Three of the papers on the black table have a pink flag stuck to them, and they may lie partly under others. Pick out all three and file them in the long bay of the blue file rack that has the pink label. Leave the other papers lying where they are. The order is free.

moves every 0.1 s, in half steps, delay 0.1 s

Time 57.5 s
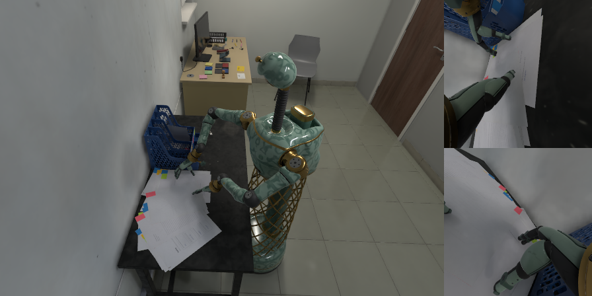C542 R453770492500600491404498472081t513489603i518589604m504590606e494691542 L487772450497595468584486448023t546413562i522382585m503371585e538710408

R504514499 L504504499
R504514499 L504506499
R504514499 L504506499
R502510499 L504508499i500501500
R502506501 L502512499i500498497
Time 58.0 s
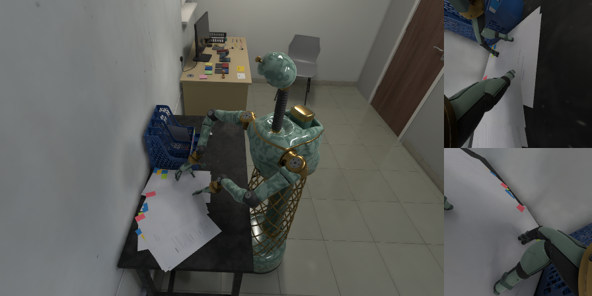C542 R453774492500600491404498472081t513489603i518589604m504590606e494693540 L487774450497595468584486448024t546413562i522382585m503371585e539711408

L502514499
L504514499e507512511
L504510499i501497495
L504508499i502500499
L508506500i503500499
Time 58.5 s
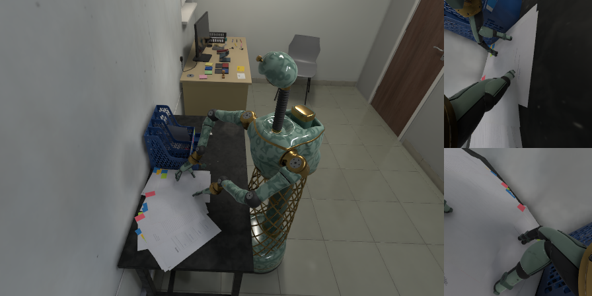C542 R453774492500600491404497472081t513489603i518589604m503590605e494694540 L487776450495595469584487448024t546413562i520380583m503371585e540713410

L516504500i504500498
L533504501498498499500i505500498
R502500499 L551504503499496498500i505500497
L558504501499494498500i505500497
Rm499500499 L558502501i504500496
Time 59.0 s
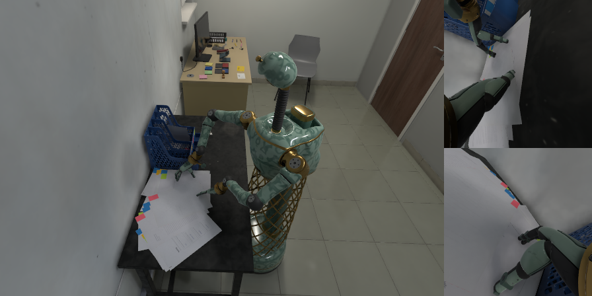C542 R453774492500600491404497472081t513489603i518589604m504589606e494694540 L494777451496595470586488450025t546413562i522379581m503371585e542714407

L559502503497496497500m501501502
L557502503499494498500i500498498e502498491
Rt500501500 L555502504499496498500i498500503e485480491
L554502502499496498500i497501504e475468498
L556502500499494498500m501503503e470464506
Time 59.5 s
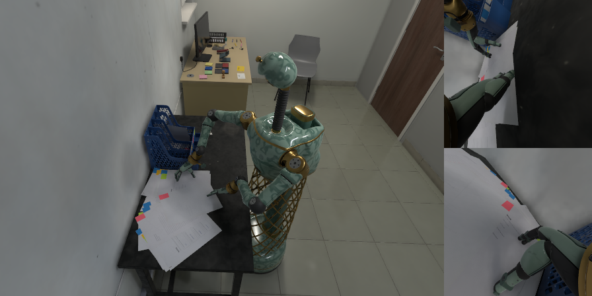C542 R453774492500600491404498472081t513489603i518589604m503589605e494694540 L511777452498595469588487454026t546413562i524378579m503370584e543713403

Rm500500501 L555502498499494498500m502503503e468464513
L549504497499496498500m502503503e471468516
L541504497499496498500i500502502e476476519
R502492499 L531502498i500502503e484484517
R502484499 L520502497499498496500e491492513
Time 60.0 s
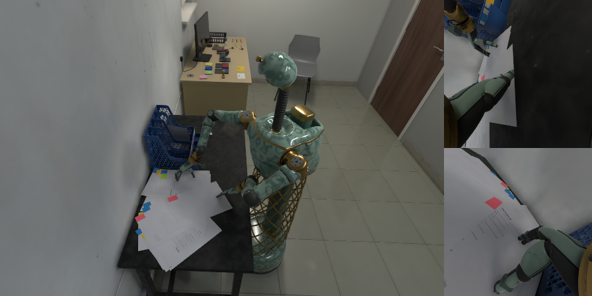C542 R453774492500600491404498472081t513490603i518589604m503589605e494694540 L522777452498595469590488458026t546413562i522379580m503371585e537706406

R504470499 Lm502503503
R504460499 Li500503504
R504466499
R502480499 Lm502503504
R502490499 Li501502502
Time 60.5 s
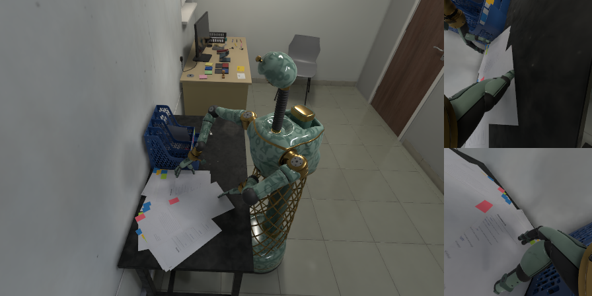C542 R453766492500600491404498472081t513490603i518589604m503589605e495689543 L524777451499595469590487459025t546413562i522378580m503371585e536705407

hold
hold
Lm502502503
L504504499i501502501
L504496499i501502501m503503503
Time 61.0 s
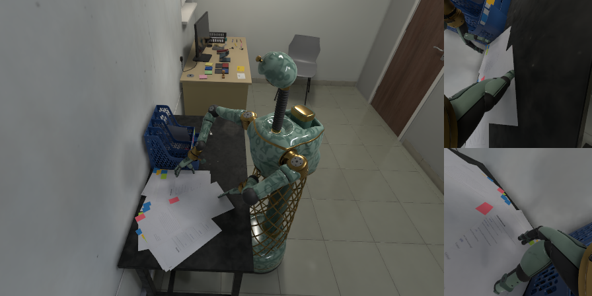C542 R453765492500600491404498472081t513490603i518589604m503589605e495689543 L524777451499595469590488459025t546413562i522379582m504371586e536705407

L502488501497498497500i501502500m502505505
L501482504497492497500m502501501
L500480506499486496500i500498496m500498498
L498486509499476496500i500498498m498497496
L498492509497468495500i499500501m498498497
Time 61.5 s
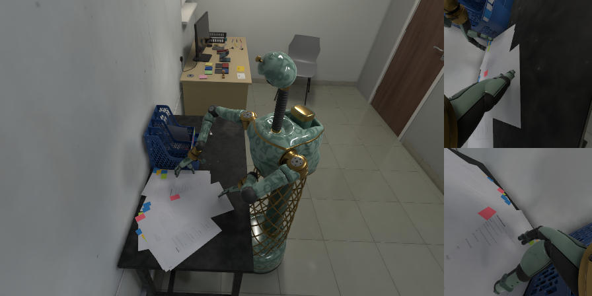C542 R453765492500600491404498472081t513490603i518589604m503589605e495689543 L524773452504595468593485467023t546413562i523381581m506373588e535704408

L499496511497464495500i499500501
L497498511498464494500
L496498509498464494500i500499499
L498496509497464495500
L498496509497466497500
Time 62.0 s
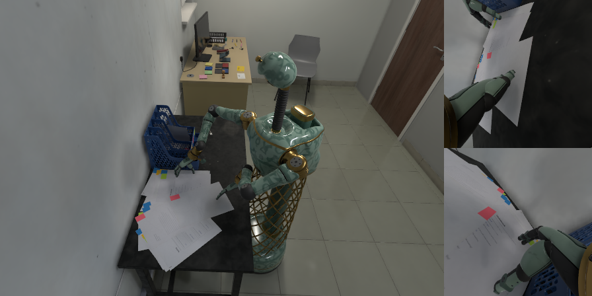C542 R453765492500600491404498472081t513490603i518589604m503589605e495689543 L523772455521593470598479501024t546413562i522380582m504372586e535707414

L498498509499468496500
L500506506499476496500
L501516504499486498500
L500518500500494500500
L502516499e507512504
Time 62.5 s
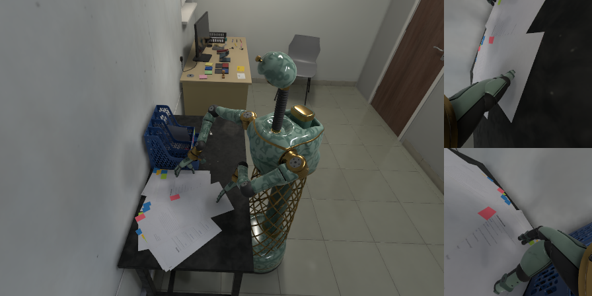C542 R453765492500600491404498472081t513490603i518589604m503589605e495689543 L522774457530592474594475523025t546413562i522380581m504372586e535710420

L502510499
L503506497500500500500
L509504487499498498500i502501502
L518504474501494498500
L531504463501490498500i501502503e501492471
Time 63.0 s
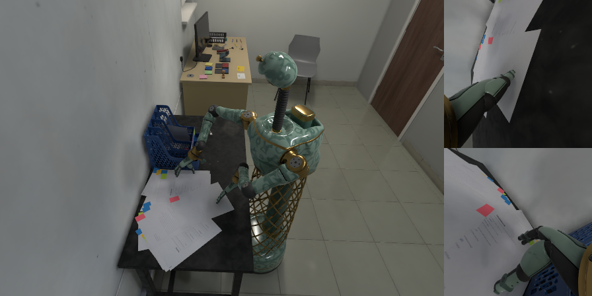C542 R453766492500600491404498472081t513490603i518589604m503589605e495689543 L523775455529592475594477525027t546413562i523377579m504370584e536712418

L541504454499488498500i501502502e494482470
L542502449499488496500m500502503e492476471
L542502449501488496500m500503504e492474471
L542504449501486496500i500502502e497478472
L542504449499486496500e499480473
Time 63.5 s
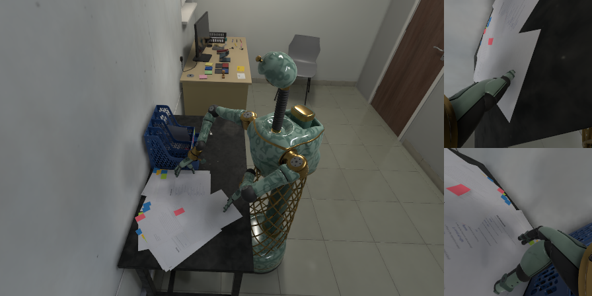C542 R453765492500600491404498472081t513490603i518589604m503589605e495689543 L534775443531593479591478535026t546413562i523378580m504370585e535706410

L542504449498486494500i500502501e504486470
L544504449500486494500i500501500
L544504449501486496500i501501500
L544504449501486496500i501501499m500503503
L544504449500486494500i501501499
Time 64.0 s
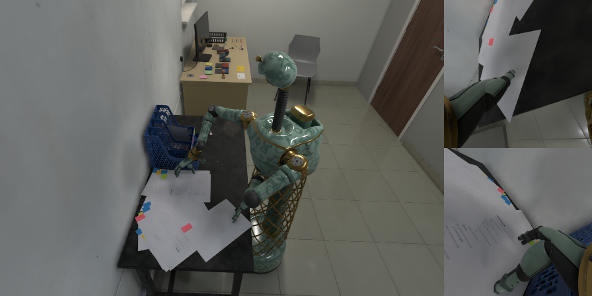C542 R453765492500600491404498472081t513490603i518589604m503589605e495689543 L544775430533593483586478546025t546413562i523379581m504371585e538704400

L543504451500486494500i500500498m499503503
L543506451501486496500i500499497
L543506451501488496500i500499496
L540504456501488496500i501498495
L535504462501490496500i501499495
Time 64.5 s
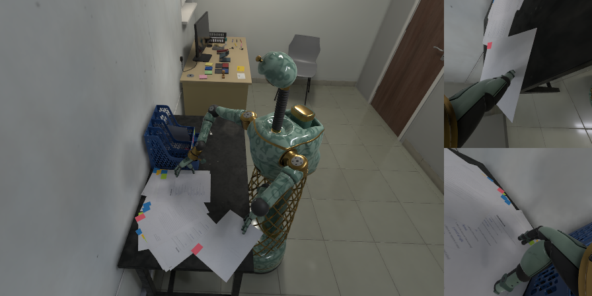C542 R453765492500600491404498472081t513490603i518589604m503589605e495689543 L554775417535592486580478556026t546413562i523378578m503371585e545702390

L526504472501492496500i500501501m500503504
L519502485i499502504
L512502493i499502505m500504505
L505502497501498498500i500501502
Li500502503m501505506
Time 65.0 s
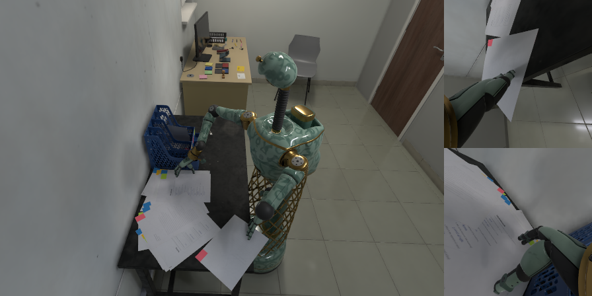C542 R453765492500600491404498472081t513490603i518589604m503589605e495689543 L557775413536592487578477559026t546413562i523378579m503370585e547701387

L506504498
Li500502503
R503498497 L506502498m501505505
R509498494498496501500 L506494498
R518498489497492503500t500501501i500498501m500499500 L503484497i499502503m501505505
R532496481495488505500 L496472486504502499500i499501501m501502502e510466477
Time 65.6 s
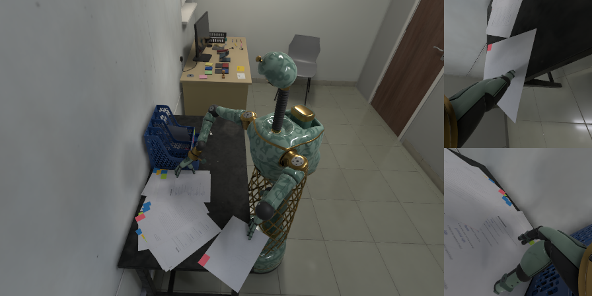C542 R455765491500599490405496469081t513490603i518589604m503589605e495689543 L558773413537592488577477559023t546413562i523380582m504375590e547700386

R547496473491482506500t500503501i500497501m500497500 L487464474507504502500i500500499m500498498
R559496466488476509500 L476464455507506504500i500498498m500496496
R568494459488470509500t500503501i500497501m500497500 L465466439510510506500i500498497
R569494457486468510500t500506501m500499500e512520507 L464468433513512509500
R569496457486470510500t500512502i500494501m500498500 L464468433511512510500m500499499
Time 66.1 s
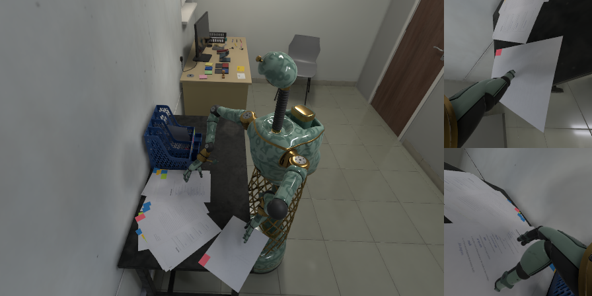C542 R470764481495598479416484448079t513494605i518585606m503586605e499692546 L549764400532595494583476551024t546413562i522381584m504372586e559678374

R569496457486470510500t500502500i500498500m500496500 L468468436511512510500
R569494457486470510500t499501499i500498499m500495500 L475468438513512509500
R569494457486470510500t500498500i500501500m500499500 L483466444513514511500e585456494
R567496457486468510500t500510501i500494501m500497500 L491464451513516511500m500500499e589470499
R567496457486468510500t500502500i500497500m500497500 L499464459516516512500e572470508
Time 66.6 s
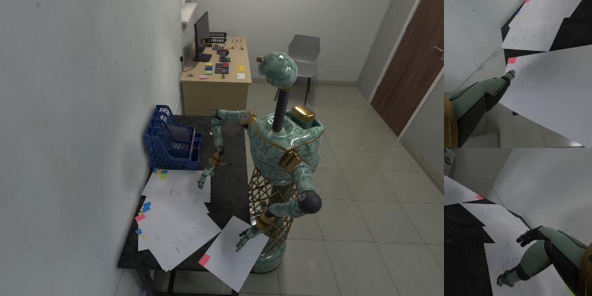C542 R489762468493593464436469429069t513500605i518581606m503582605e499697545 L543755384523597503590478536024t546413562i522382584m504371586e583663371

R567494457486470510500t500505500i500497500m500497500 L505462465518516512500m499500500e550464516
R567494457486470510500t500515500i500491501m500494500 L515462469518518512500e530458521
R566496460486470510500t500500499i500499499 L519462472518520514500
R566496460486470510500t500498499 L524460473519518516500
R565496458486468510500t500495499i500503499m500497500 L527460476521518515500e484464519
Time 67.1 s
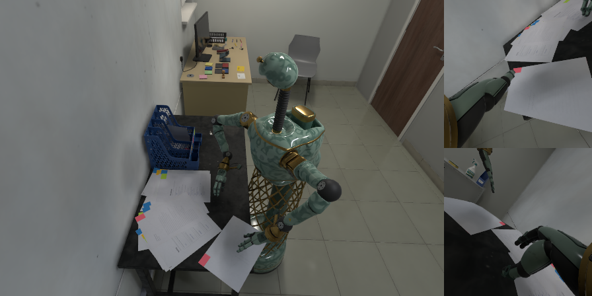C542 R508760455497587451462453420055t513507605i518575606m503575605e499706539 L546744375511598517598486517024t546413562i522382584m503371586e591652377

R567496457486468510500t500497500m500499500 L527462478520520513500e472472512
R568496459488470509500t500508499i500495500m500496499 L525462477518520514500e470486506
R565494458488470509500t500502500i500498500m500497500 L525462479520518513500e475498500
R565494458486470510500t500503500i500497500m500496500 L525462479520518513500e480508495
R565496458486470510500i500496500 L525462479520520513500e484516488
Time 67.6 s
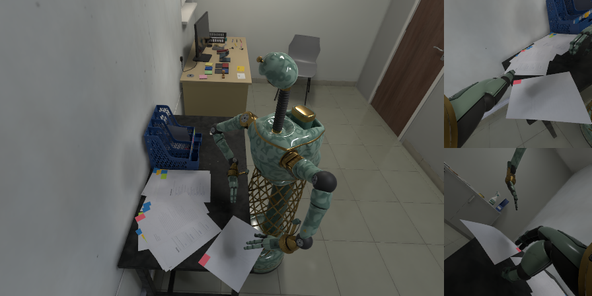C542 R526759442504580441492441420051t513509605i518573606m503571605e498714528 L553733368502594534600499497024t546413562i522381584m503371586e585648379

R563498458488470509500t500502500i500497500m500497500 L526462481520520513500e487524483
R559502457489474507500i500497500 L526464481522520513500e491532482
R557506456491476505500t500507499i500496499m500497499 L526464481522520513500e494540479
R552510453493480504500t501517498i500490499m500494499 L526464481521520515500e503546479
R547514452495482503500t500503500i500498500m500499500 L524464481521518515500e511552478
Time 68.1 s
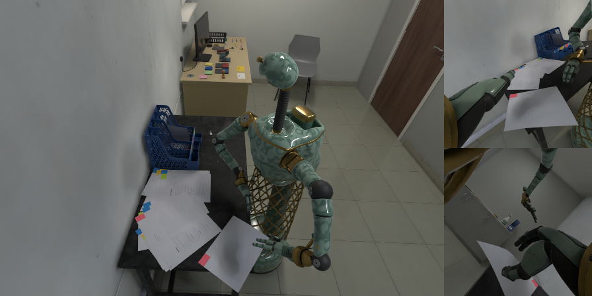C542 R543760429514575435515434426038t513516604i518566605m503566604e500722513 L560722361498586551597515479024t546413562i522381584m503371586e584656374

R545518453498484501500t500495500m500501500 L522468482520516511500e511554480
R541522454500488500500m500503501 L519474487517514508500
R536520457500490500500i500502500 L513482494510510508500
R528516466500492500500 L508488500507506504500
R519512478e520512474
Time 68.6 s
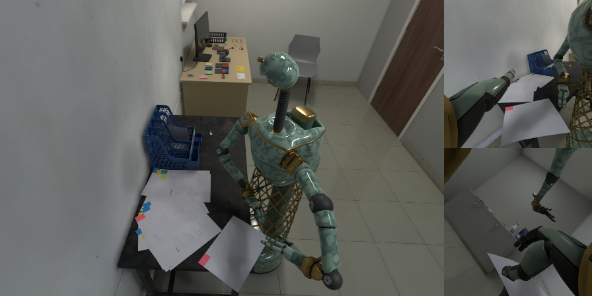C542 R554765416521575437524433429044t513511604i518567605m503568605e507726499 L564716357498578562592526471024t546413562i522381584m503371586e586667370

R511508489500498500500e515510486
R505504497500498500500 L502498508
R502500499
hold
Li501498497
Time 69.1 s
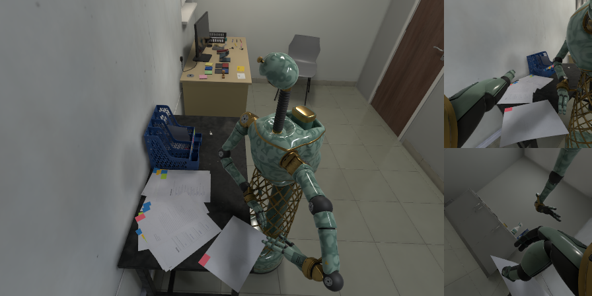C542 R555766414522575437525434429044t513511604i518567605m503568605e509727497 L564715357498578563592526471024t546413562i522381583m503371586e586668370

L500498506
hold
hold
R499500504
hold
R499500504
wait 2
